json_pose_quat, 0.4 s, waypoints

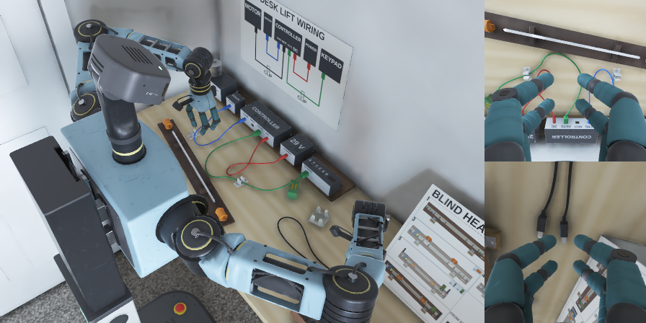R 448 -358 78, 3 -10 -99, 96 27 0, 20, tips 19 -18 131, 19 18 131, -19 18 131, -19 -18 131. L 376 243 195, 0 0 -100, -1 100 0, 27, tips 19 22 131, 19 -21 131, -19 -21 131, -19 21 131. Base. Camera -169 -679 1142, 42 55 -72, 80 -60 0
{"right": {"position": [0.448, -0.358, 0.078], "rotation": [0.041, 0.605, 0.795, -0.032], "gripper": 0.020, "thumb": [0.019, -0.018, 0.131], "index": [0.019, 0.018, 0.131], "middle": [-0.019, 0.018, 0.131], "ring": [-0.019, -0.018, 0.131]}, "left": {"position": [0.376, 0.243, 0.195], "rotation": [0.002, -0.003, 1.000, 0.002], "gripper": 0.027, "thumb": [0.019, 0.022, 0.131], "index": [0.019, -0.021, 0.131], "middle": [-0.019, -0.021, 0.131], "ring": [-0.019, 0.021, 0.131]}, "base": [0.000, 0.000, 0.000]}

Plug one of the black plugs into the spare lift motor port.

{"right": {"position": [0.453, -0.379, 0.053], "rotation": [0.018, 0.609, 0.793, -0.015], "gripper": 0.019}, "left": {"position": [0.376, 0.243, 0.194], "rotation": [0.001, -0.003, 1.000, 0.002], "index": [0.019, -0.022, 0.131], "middle": [-0.019, -0.022, 0.131], "ring": [-0.019, 0.022, 0.131]}}
